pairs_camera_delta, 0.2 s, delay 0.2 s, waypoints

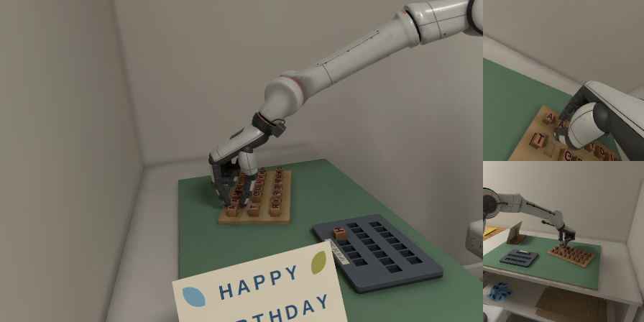R -19 95 879, 5 94 35, -99 0 15, 7, tips 21 45 177, 22 84 179, 9 61 105, -14 57 94, -30 55 84. Base. Camera 431, -9 -94 -34

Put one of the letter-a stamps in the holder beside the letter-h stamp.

position x=-1 y=-6 z=-2 rotation rx=-0.2 ry=-0.1 rz=+0.2 grip=-7 thumb thumb_x=+2 thumb_y=+19 thumb_z=-7 index index_x=+3 index_y=-20 index_z=-8 middle middle_x=+0 middle_y=+0 middle_z=-5 ring ring_x=+0 ring_y=+0 ring_z=-4 little little_x=+0 little_y=+0 little_z=-4 | base forward=+0 left=+0 turn_left=+0.0
